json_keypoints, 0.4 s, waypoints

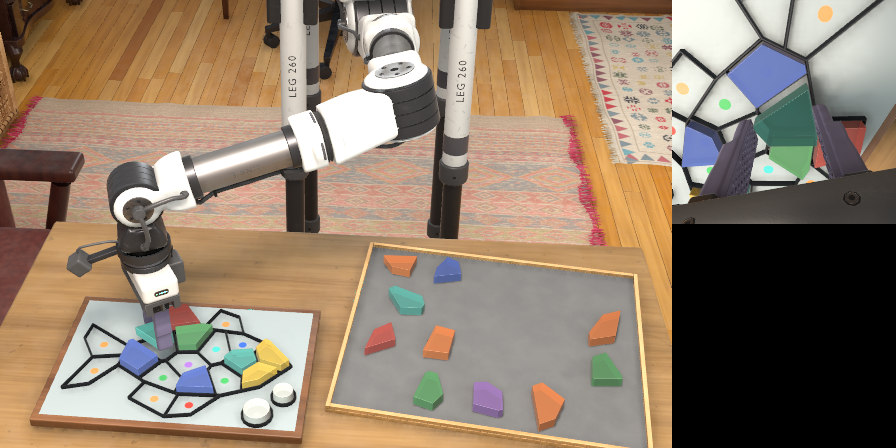R 745 -284 58, 0 1 -100, -86 -51 -1, 46. Base. Camera 1680 18 946, -80 -5 -60, -6 100 0
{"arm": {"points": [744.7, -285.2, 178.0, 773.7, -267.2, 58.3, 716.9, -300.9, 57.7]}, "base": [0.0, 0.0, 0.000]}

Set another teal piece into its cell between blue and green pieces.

{"arm": {"points": [743.3, -285.2, 167.6, 768.9, -269.4, 47.9, 718.9, -298.5, 47.4]}}
